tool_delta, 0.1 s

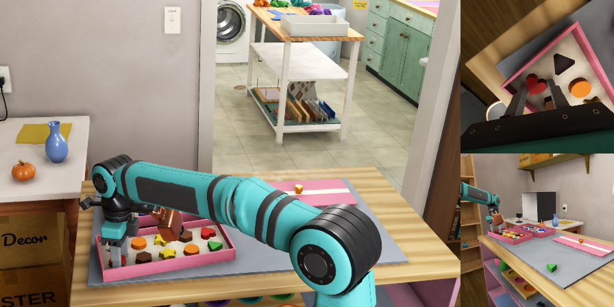R -228 816 1080, 0 100 0, 13 0 99, 43. Base. Camera 852, 2 44 90, 100 -4 0

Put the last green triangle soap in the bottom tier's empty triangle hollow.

R500500488500500500508 B500500500
